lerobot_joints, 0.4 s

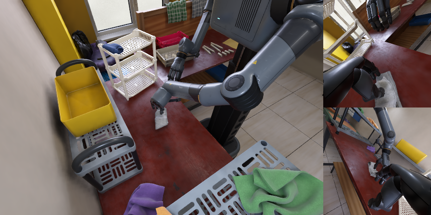R joints -55 47 -23 118 -35 6 45, 227 -219 101, 21 14 -97, 80 54 25, 52, tips 17 13 123, 27 81 125, 6 81 124, -16 81 121. L joints 53 19 -94 78 82 -30 -38, 410 -107 36, 0 2 -100, 19 98 2, 33, tips 17 -22 123, 26 -71 124, 6 -72 124, -15 -73 121. Torso joints 800. Base. Camera 666 444 743, -29 -59 -75, -88 47 -3
{"right_j1.pos": -55.4, "right_j2.pos": 47.2, "right_j3.pos": -23.1, "right_j4.pos": 117.5, "right_j5.pos": -35.0, "right_j6.pos": 6.0, "right_j7.pos": 45.4, "right_grip.pos": 54, "right_thumb_x.pos": 16.8, "right_thumb_y.pos": 12.5, "right_thumb_z.pos": 123.5, "right_index_x.pos": 26.7, "right_index_y.pos": 81.3, "right_index_z.pos": 124.6, "right_middle_x.pos": 5.6, "right_middle_y.pos": 81.4, "right_middle_z.pos": 124.3, "right_ring_x.pos": -15.6, "right_ring_y.pos": 81.1, "right_ring_z.pos": 121.4, "left_j1.pos": 53.4, "left_j2.pos": 19.0, "left_j3.pos": -93.8, "left_j4.pos": 78.3, "left_j5.pos": 82.0, "left_j6.pos": -30.3, "left_j7.pos": -38.1, "left_grip.pos": 35, "left_thumb_x.pos": 17.2, "left_thumb_y.pos": -21.7, "left_thumb_z.pos": 123.2, "left_index_x.pos": 25.8, "left_index_y.pos": -71.4, "left_index_z.pos": 124.4, "left_middle_x.pos": 5.6, "left_middle_y.pos": -71.6, "left_middle_z.pos": 124.4, "left_ring_x.pos": -14.9, "left_ring_y.pos": -72.6, "left_ring_z.pos": 120.7, "t1.pos": 799.9, "forward.pos": 0.0, "left.pos": 0.0, "turn_left.pos": 0.0}

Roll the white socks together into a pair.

{"right_j1.pos": -55.4, "right_j2.pos": 47.2, "right_j3.pos": -23.1, "right_j4.pos": 117.5, "right_j5.pos": -35.0, "right_j6.pos": 5.9, "right_j7.pos": 45.4, "right_grip.pos": 55, "right_thumb_x.pos": 16.9, "right_thumb_y.pos": 12.6, "right_thumb_z.pos": 123.5, "right_index_x.pos": 27.2, "right_index_y.pos": 81.6, "right_index_z.pos": 124.1, "right_middle_x.pos": 5.6, "right_middle_y.pos": 80.5, "right_middle_z.pos": 124.3, "right_ring_x.pos": -16.0, "right_ring_y.pos": 81.2, "right_ring_z.pos": 121.4, "left_j1.pos": 52.3, "left_j2.pos": 18.3, "left_j3.pos": -93.2, "left_j4.pos": 76.4, "left_j5.pos": 83.9, "left_j6.pos": -29.9, "left_j7.pos": -41.4, "left_grip.pos": 35, "left_thumb_x.pos": 17.3, "left_thumb_y.pos": -21.4, "left_thumb_z.pos": 123.3, "left_index_x.pos": 25.7, "left_index_y.pos": -71.6, "left_index_z.pos": 124.4, "left_middle_x.pos": 5.6, "left_middle_y.pos": -70.9, "left_middle_z.pos": 124.4, "left_ring_x.pos": -15.3, "left_ring_y.pos": -72.4, "left_ring_z.pos": 120.7, "t1.pos": 799.9, "forward.pos": 0.0, "left.pos": 0.0, "turn_left.pos": 0.0}
